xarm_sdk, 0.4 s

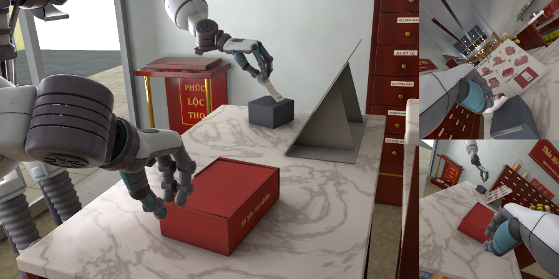R 728 -309 159, 1 25 -97, 5 97 25, 13, tips 21 41 154, 30 75 154, 6 74 154. L 555 535 163, 52 8 -85, -85 9 -51, 0, tips 22 -51 152, 30 -65 153, 6 -65 154. Base. Camera 1080 -775 482, -46 81 -36, 88 48 -6
right.set_servo_cartesian([728.2, -309.0, 159.5, 165.6, 0.0, 177.2])
right.set_gripper_position(92)
right.move_thumb(21.3, 41.2, 153.6)
right.move_index(30.0, 74.7, 154.1)
right.move_middle(5.9, 74.3, 154.5)
left.set_servo_cartesian([554.7, 534.8, 163.3, -149.0, 6.5, -91.9])
left.set_gripper_position(0)
left.move_thumb(21.5, -50.7, 152.3)
left.move_index(29.7, -65.5, 153.5)
left.move_middle(6.0, -65.0, 153.5)
base.move(0.0, 0.0, 0.0)

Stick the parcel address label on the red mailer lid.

right.set_servo_cartesian([728.3, -309.2, 159.5, 165.6, 0.1, 177.2])
right.move_thumb(21.4, 40.9, 153.7)
right.move_index(30.1, 74.8, 154.1)
right.move_middle(5.9, 74.5, 154.6)
left.set_servo_cartesian([583.1, 525.0, 203.5, -158.3, 8.8, -93.2])
left.move_thumb(22.5, -58.7, 149.3)
left.move_index(29.7, -60.0, 151.5)
left.move_middle(6.1, -62.9, 152.5)
base.move(0.0, -0.1, 0.0)
